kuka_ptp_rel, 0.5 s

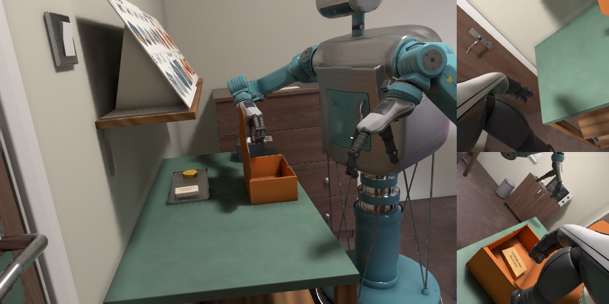R joints 57 57 -48 125 91 -59 -28, 423 -131 894, 8 19 -98, 15 97 20, 58, tips 15 10 125, 21 84 125, 4 84 125. L joints 17 50 24 136 57 -104 22, 419 382 942, 0 0 -100, -100 0 0, 96, tips 15 12 123, 21 -106 124, 4 -106 125. Torso joints 222. Base. Camera 959 908 1205, -37 -89 -28, -91 41 -9

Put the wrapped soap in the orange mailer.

R: PTP_REL {A1 -14.46, A2 10.15, A3 10.96, A4 -18.07, A5 31.75, A6 -6.68, A7 -45.62}
R: GRIP(59.0)
L: PTP_REL {A1 0.07, A2 0.02, A3 -0.12, A4 -0.07, A5 -0.04, A6 0.03, A7 0.01}
